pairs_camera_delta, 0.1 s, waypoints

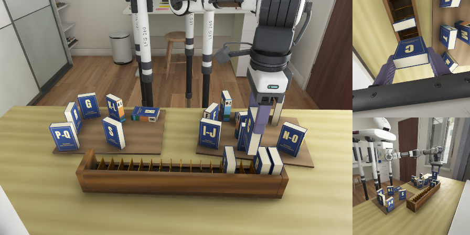R 171 1 515, 2 81 59, 8 -58 81, 60. Base. Camera 1259, -2 -81 -59

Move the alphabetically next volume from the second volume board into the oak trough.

position x=+8 y=+9 z=+1 rotation rx=-0.3 ry=-1.0 rz=-1.0 grip=-7 | base forward=+0 left=+0 turn_left=+0.0
